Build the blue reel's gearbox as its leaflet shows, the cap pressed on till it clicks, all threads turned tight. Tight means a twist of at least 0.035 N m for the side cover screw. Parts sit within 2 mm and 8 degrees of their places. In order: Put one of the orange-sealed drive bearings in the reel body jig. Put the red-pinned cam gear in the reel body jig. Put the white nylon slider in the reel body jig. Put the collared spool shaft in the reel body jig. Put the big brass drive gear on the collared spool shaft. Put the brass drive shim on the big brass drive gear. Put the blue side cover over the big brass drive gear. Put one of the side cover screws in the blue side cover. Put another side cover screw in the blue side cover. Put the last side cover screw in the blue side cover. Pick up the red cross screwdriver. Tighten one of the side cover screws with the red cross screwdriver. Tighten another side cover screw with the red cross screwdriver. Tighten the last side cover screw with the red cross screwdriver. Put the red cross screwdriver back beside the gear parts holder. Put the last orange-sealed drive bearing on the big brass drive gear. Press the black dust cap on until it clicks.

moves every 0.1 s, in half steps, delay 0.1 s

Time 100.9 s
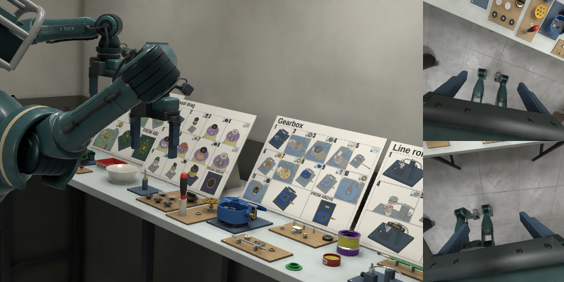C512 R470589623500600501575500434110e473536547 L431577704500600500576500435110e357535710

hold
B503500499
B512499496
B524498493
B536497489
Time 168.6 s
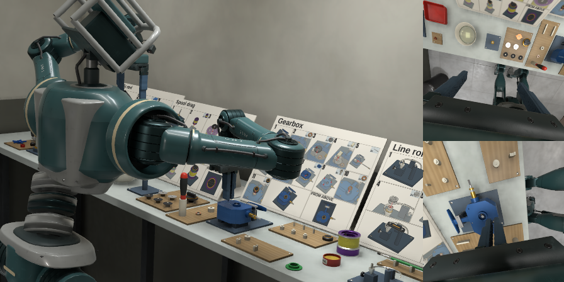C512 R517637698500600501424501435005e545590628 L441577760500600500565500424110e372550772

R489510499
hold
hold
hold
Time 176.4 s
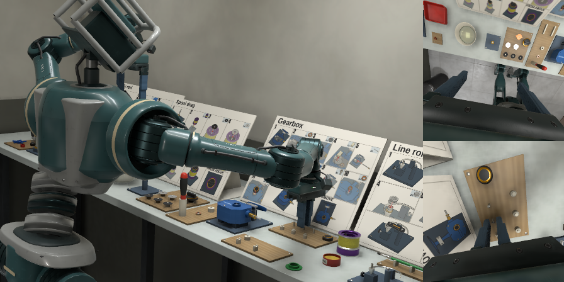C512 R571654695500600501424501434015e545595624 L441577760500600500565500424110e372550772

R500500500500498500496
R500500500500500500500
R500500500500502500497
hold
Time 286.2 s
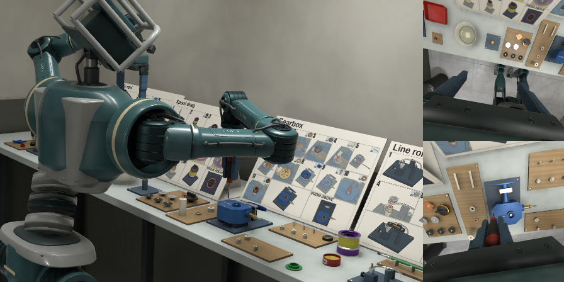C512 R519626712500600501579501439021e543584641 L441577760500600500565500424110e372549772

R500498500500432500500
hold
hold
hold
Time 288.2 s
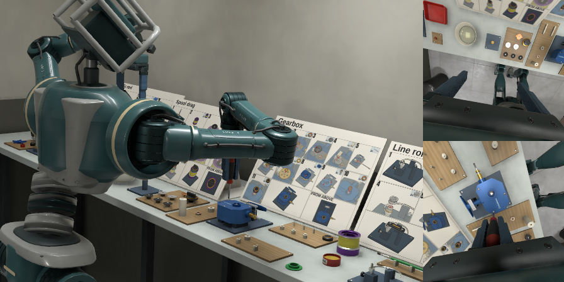C512 R519627712500600502408501460021e543586641 L441577759500600501565500424110e372549772

R499510502499616502500
R500508500501618503500
R500508500501618503500
R500508500501618503500
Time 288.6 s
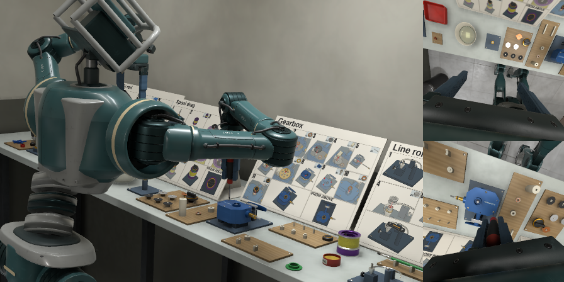C512 R519627712500600501410500544021e543586642 L441577759500600500565500424110e372549772

R499508502499616502500
R499508502499616502500
R500508500499616502500e501496498
R500508500502608501500e503482493
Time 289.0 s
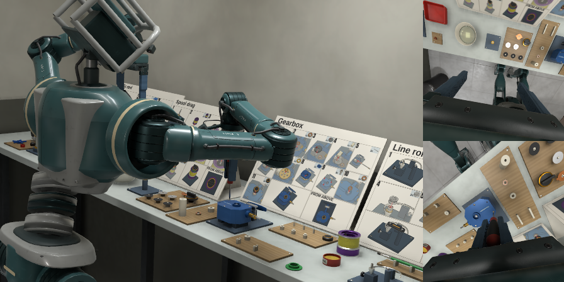C512 R519627712500600501475499597021e542587642 L441577759500600500565500424110e372549772

R502502501502570501500
R501498503500520500500
R501496503500458500500
R500496500500410500500
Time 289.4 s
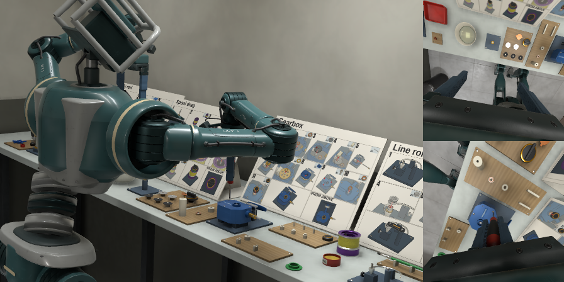C512 R519627712500600501509499600021e543584641 L441577760500600500565500424110e372549772

R500498500500390500500
R500500500499386497500
R500500500501386498500
R500500500500386500500
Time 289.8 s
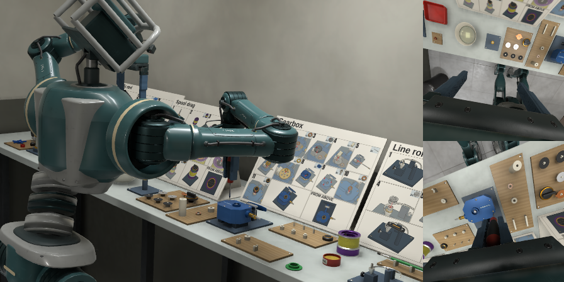C512 R519626712500600501434499575021e543584642 L441577760500600500565500424110e372549772

R500500500500384500500
R498500499501384498500
R498500499501386498500
R501500498498386499500
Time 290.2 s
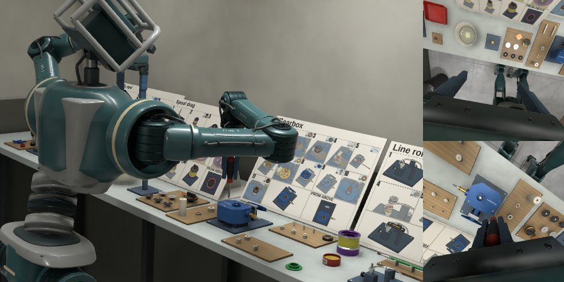C512 R519626712500600502400500499021e543584641 L441577760500600500565500424110e372549772

R502500501498384499500
R500500500500384500500
R500500500500384500500
R501500498501386498500
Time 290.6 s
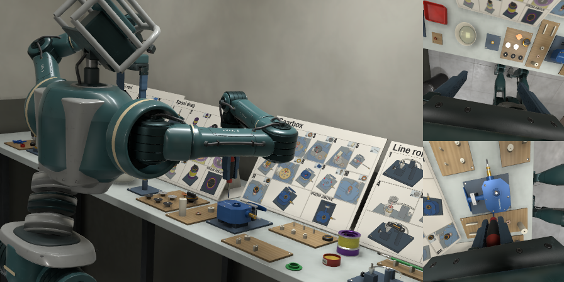C512 R519626712500600501436501423021e543584641 L441577760500600500565500424110e372549772

R500500500501386498500
R500500500500386500500
R500500500498386499500
R500500500498384499500
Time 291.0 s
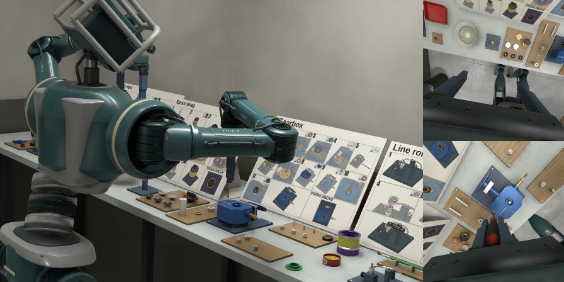C512 R519626712500600501516501401021e543584641 L441577760500600500565500424110e372549772

R500500500501384498500
R502500501501386498500
R502500501498386499500
R500500500498394499500
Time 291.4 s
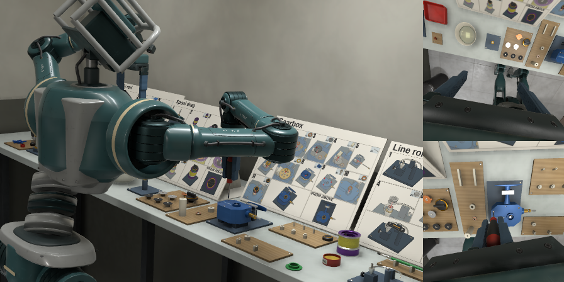C512 R519626712500600501586501448021e543584641 L441577760500600500565500424110e372549772

R500500500500432500500
hold
R500500500500496500500
hold
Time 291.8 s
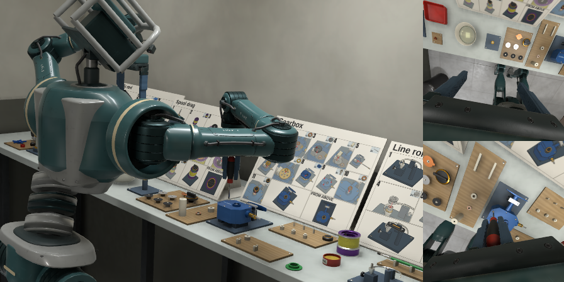C512 R519626712500600501599500487021e543584641 L441577760500600500565500424110e372549772

hold
R500506500
R499512502500508500500
R500510500500548500500
R500510500500590500500e500500500
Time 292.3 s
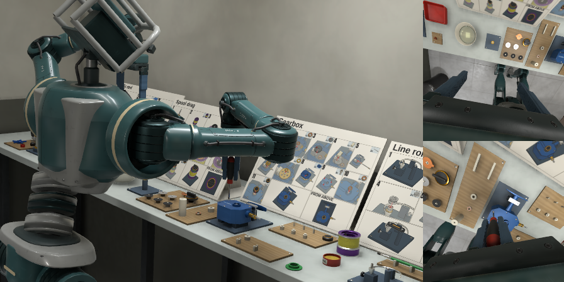C512 R519627712500600501598500480021e543584641 L441577759500600501565500424110e372549772

R501510498501612503500e501498498
R501510498501616503500
R501510498499616502500
R499510497500616500500
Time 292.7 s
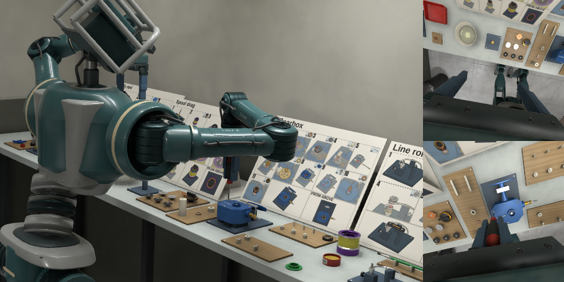C512 R519627712500600501553501415021e543583641 L441577759500600500565500424110e372550772

R499510497500616500500
R499510497499616502500
R498510499499616502500
R496510498499616502500
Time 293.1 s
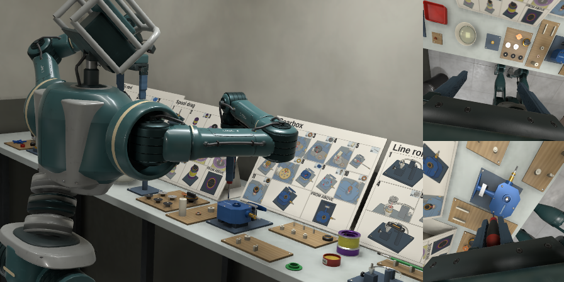C512 R519627712500600501470501404021e543584641 L441577759500600501565500424110e372550772

R498508499501616503500
R498508499501616503500
R498508499499616502500
R497508501499616502500
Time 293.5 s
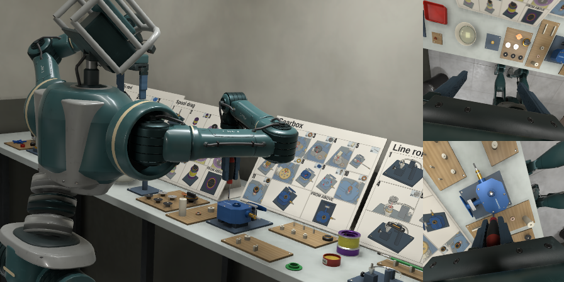C512 R519627712500600502408501460021e543584641 L441577759500600501565500424110e372550772

R500508500499616502500
R500508500499616502500
R500508500499616502500
R500508500500618500500
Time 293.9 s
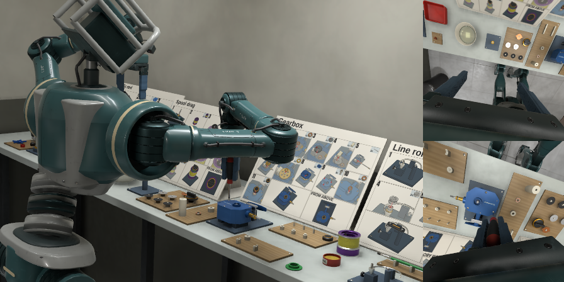C512 R519627712500600501410500543021e543584641 L441577760500600500565500424110e372550772

R500508500500618500500
R500508500499616502500
R500508500499616502500
R500506500499610502500
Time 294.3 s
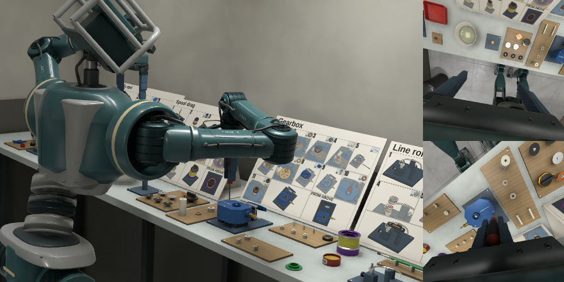C512 R519627712500600501474499597021e543585641 L441577760500600500565500424110e372550772

R502502501500570500500
R502496501500518500500
R502496501500458500500
R500496500500410500500
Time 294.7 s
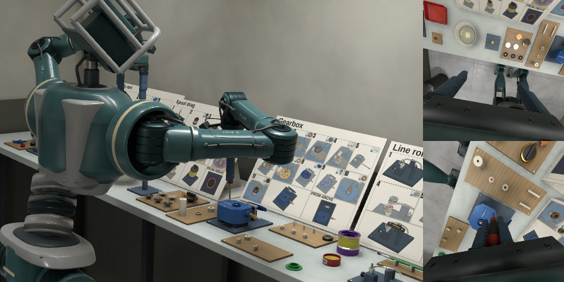C512 R519626712500600501509499600021e543585642 L441577760500600500565500424110e372550772

R500498500500390500500
R500500500500386500500
R500500500501386498500
R498500499501384498500
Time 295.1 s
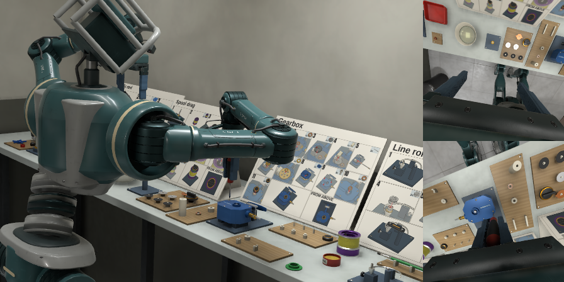C512 R519626712500600501434499575021e543585642 L441577760500600500565500424110e372550772

R498500499500384500500
R500500500498386499500
R500500500500386500500
R500500500500384500500
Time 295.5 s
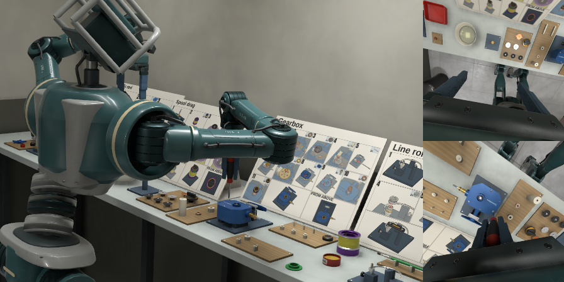C512 R519626712500600501400500499021e543585642 L441577760500600500565500424110e372550772

R501500498501384498500
R500500500501386498500
R500500500500386500500
R500500500498384499500
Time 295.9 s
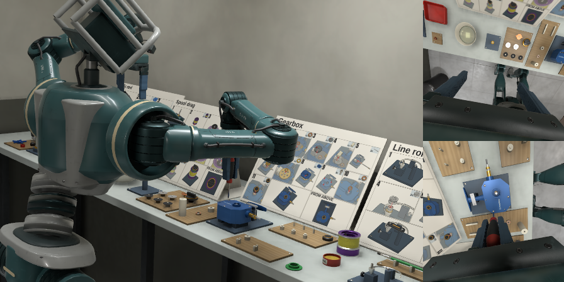C512 R519626712500600501428501431021e543585641 L441577760500600500565500424110e372550772

R500500500498384499500
R500500500500386500500
R500500500500386500500
R503500499501386498500e500490500
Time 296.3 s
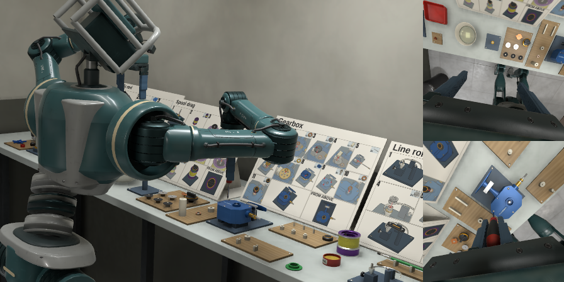C512 R519626712500600501516501401021e543585642 L441577760500600500565500424110e372550772

R502500501501384498500
R500498500500384500500
R500500500498384499500
R500500500498394499500
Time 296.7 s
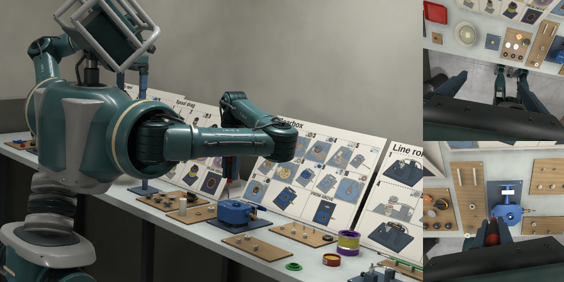C512 R519626712500600501586501449021e543584641 L441577760500600500565500424110e372550772

R500500500500434500500
R500500500500476500500
hold
hold
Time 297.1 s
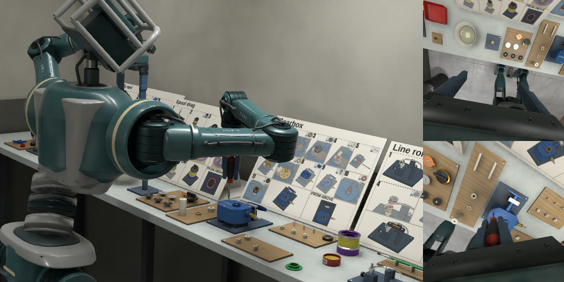C512 R519626712500600501599500487021e543584641 L441577760500600500565500424110e372550772

R499506502
R499512502500506500500
R500512500500546500500
R503510499500590500500
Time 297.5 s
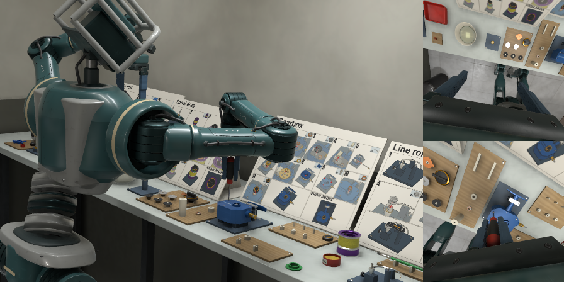C512 R519627712500600501598500481021e543584642 L441577759500600501565500424110e372550772

R503510499502612501500
R502510496502616501500
R502510496500618500500
R502510496499618502500
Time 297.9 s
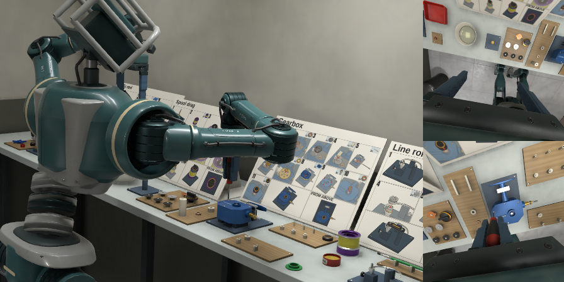C512 R519627712501600502554501416021e543584641 L441577759500600501565500424110e372550772

R499510497499616502500
R499510497499616502500
R497508496499616502500
R496508498499616502500
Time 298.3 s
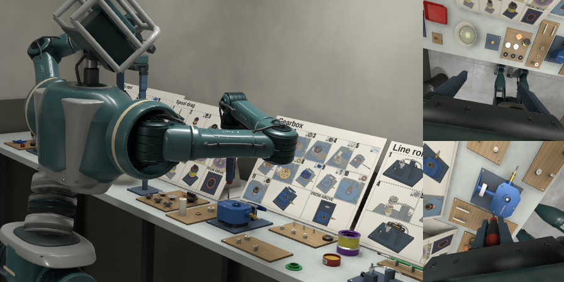C512 R519627712501600502471502404021e543585641 L441577759500600500565500424110e372550772

R498508499499618502500
R498508499498618504500
R498508499500616504500
R498508499501616503500
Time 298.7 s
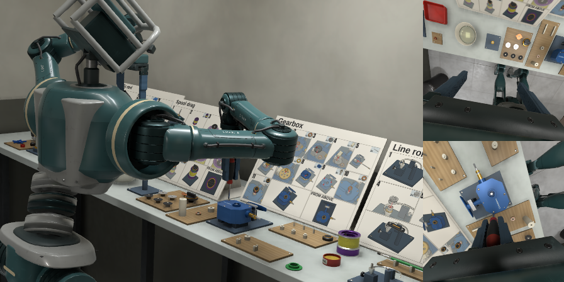C512 R519627712501600501408501460021e543585641 L441577760500600500565500424110e372550772

R497508501499616502500
R499508502499616502500
R499508502499616502500
R500508500502616501500
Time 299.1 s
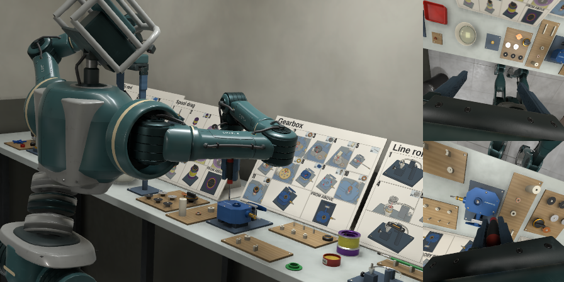C512 R519627712501600501410500544021e543586642 L441577759500600500565500424110e372550772

R500508500502616501500
R500508500501618503500
R502508501499618502500
R502506501499610502500
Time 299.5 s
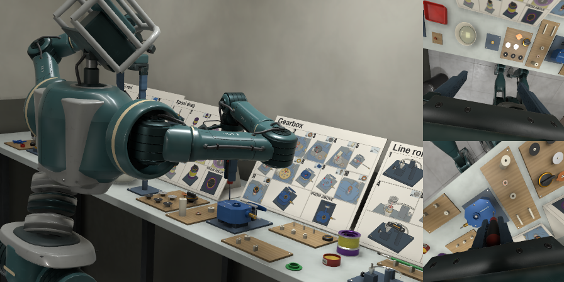C512 R519627712500600501475499597021e543587642 L441577759500600500565500424110e372550772

R502502501500568500500
R502496501500518500500
R502496501500458500500
R499496502500410500500
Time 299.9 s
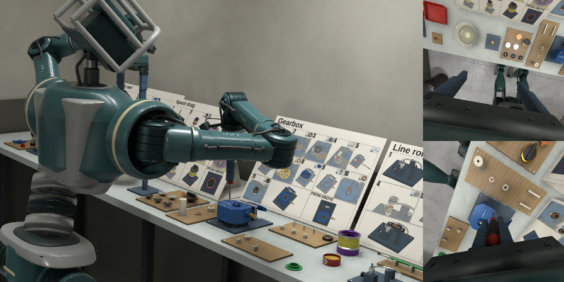C512 R519626712500600501509499600021e542587642 L441577760500600500565500424110e372550772

R500498500501390498500
R500500500501386498500
R500500500501386498500
R498500499500386500500
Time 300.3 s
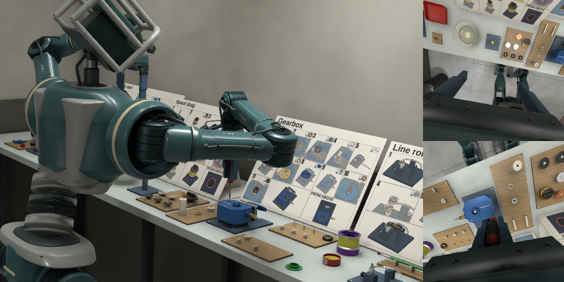C512 R519626712500600501434499575021e542587642 L441577760500600500565500424110e372550772

R498500499498386499500
R500500500498384499500
R500500500500384500500
R500500500500384500500
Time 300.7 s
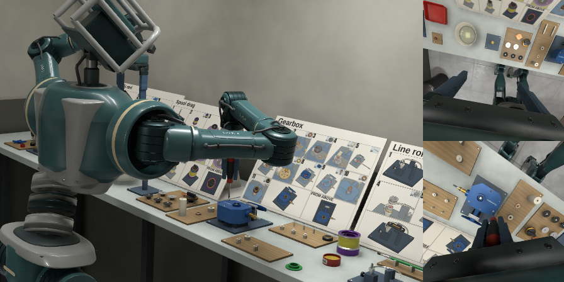C512 R519626712500600501400500498021e542586642 L441577760500600500565500424110e372550772

R500500500500386500500
R500500500500386500500
R501500498500386500500
R501500498501386498500
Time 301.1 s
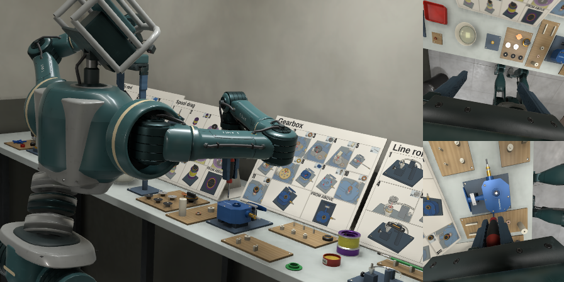C512 R519626712500600501436501423021e543586642 L441577760500600500565500424110e372550772

R500500500501384498500
R500500500498384499500
R500500500498386499500
R500500500500386500500
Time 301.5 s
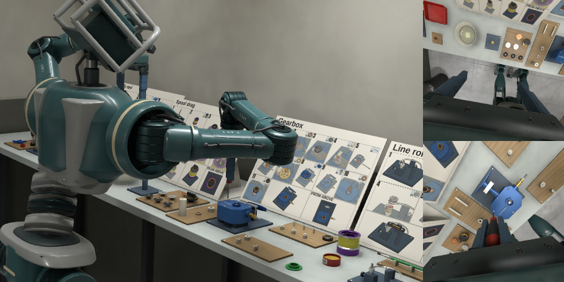C512 R519626712500600501517501401021e543585642 L441577760500600500565500424110e372550772

R502500501500384500500
R502500501498384499500
R500500500499386497500
R500500500501394498500
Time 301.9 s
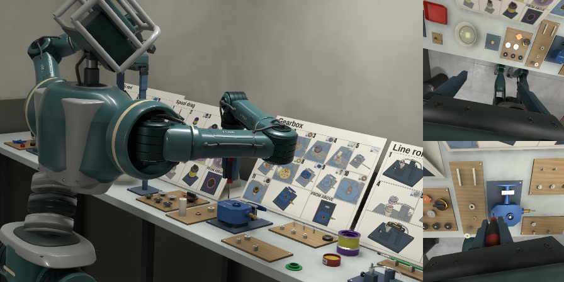C512 R519626712500600501586500448021e543585642 L441577760500600500565500424110e372550772

R500498500500432500500
hold
R500500500500496500500
hold
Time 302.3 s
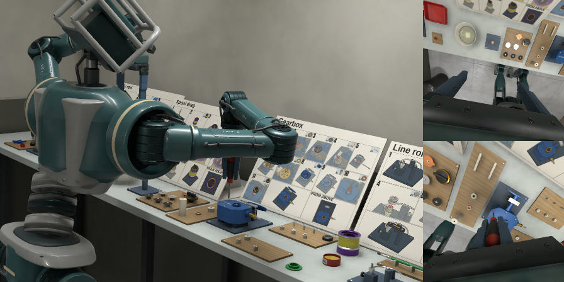C512 R519626712500600501599500487021e543585642 L441577760500600500565500424110e372550772

hold
R499508502
R499514502500508500500
R500510500499548502500e500498500
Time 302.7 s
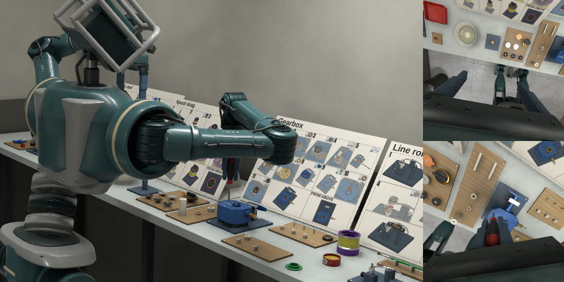C512 R519627712500600501599500486021e543585641 L441577760500600500565500424110e372550772

R502510501499592502500
R501510498499612502500
R501510498500616500500
R499510497500616500500
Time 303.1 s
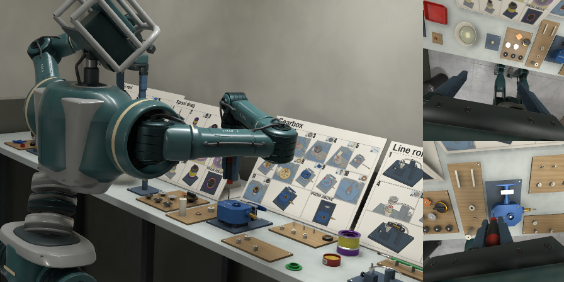C512 R519627712500600501570500428021e543584642 L441577760500600500565500424110e372549772

R499510497500616500500
R499510497499616502500
R499510497501616503500
R496510498499616502500
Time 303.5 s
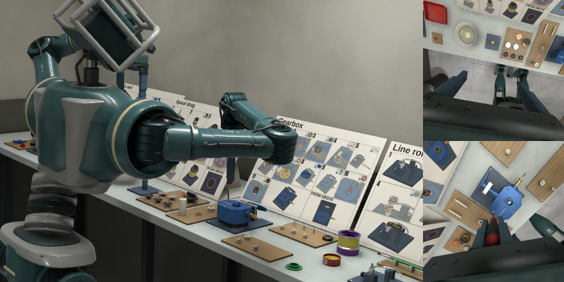C512 R519627712500600501492501400021e543585641 L441577760500600500565500424110e372549772

R496508498499616502500
R498508499499616502500
R498508499499618502500
R498508499499618502500
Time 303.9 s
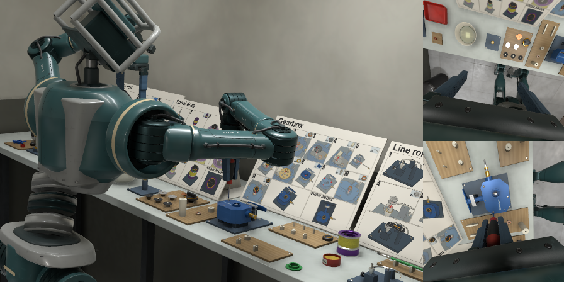C512 R519627712500600501426501433021e543586641 L441577760500600500565500424110e372549772

R500508500499616502500
R500508500499616502500
R500508500499616502500
R500508500500616500500
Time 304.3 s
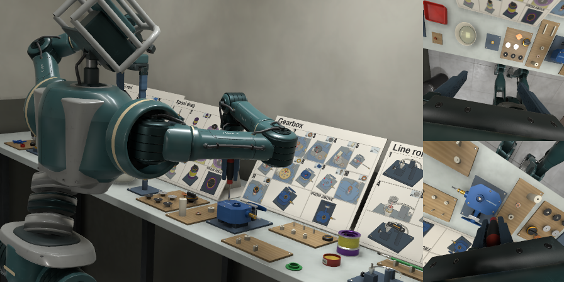C512 R519627712500600501403500524021e543587641 L441577759500600500565500424110e372549772

R500508500500616500500
R500508500499616502500
R500508500499618502500e502488496
R500508500499616502500e503482495
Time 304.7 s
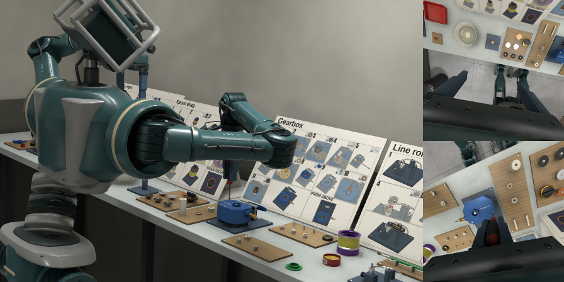C512 R519627712500600501455499589021e542587642 L441577759500600500565500424110e372549772

R501506498499608502500e502492496
R500502500497568501500
R502496501497518501500
R500496500500458500500
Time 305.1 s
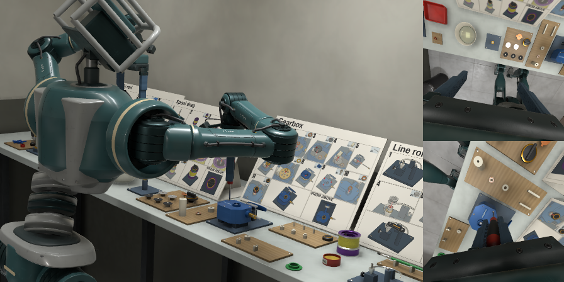C512 R519627712500600501514499599021e543585641 L441577760500600500565500424110e372549772

R500496500500410500500
R500498500501390498500
R500500500501386498500
R500500500500386500500
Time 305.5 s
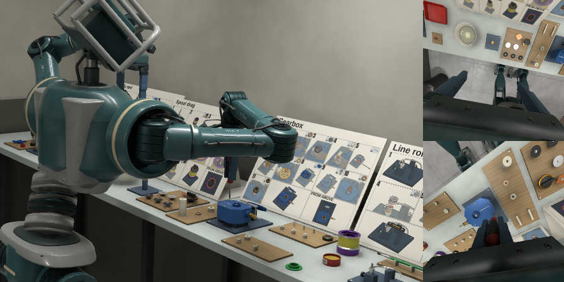C512 R519626712500600501451499587021e543584642 L441577760500600500565500424110e372549772

R500500500500386500500
R500500500500386500500
R500500500501386498500
R500500500500384500500
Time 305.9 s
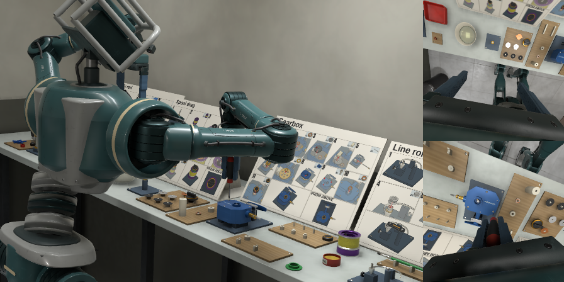C512 R519626712500600501402500520021e543584641 L441577760500600500565500424110e372549772

R500500500500384500500
R500500500500386500500
R500500500501386498500
R500500500500384500500
